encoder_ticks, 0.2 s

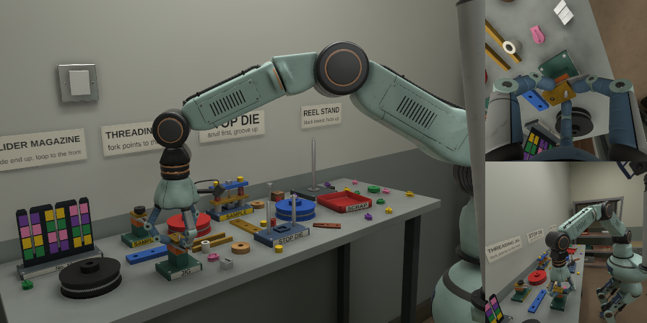R joints -44 43 63 -8 66 -62, 449 435 68, 3 -1 -100, -33 94 -2, 31, tips 0 -27 132, 17 10 131, -22 13 132. Torso joints 259. Base. Camera -243 922 414, 70 -69 -20, -71 -70 -4
1545,2542,2769,1954,2801,1338,31,0,-27,132,17,10,131,-22,13,132,259,0,0,2048

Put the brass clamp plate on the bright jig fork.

1544,2537,2765,1954,2810,1338,34,0,-26,132,20,11,133,-21,13,132,259,0,0,2048
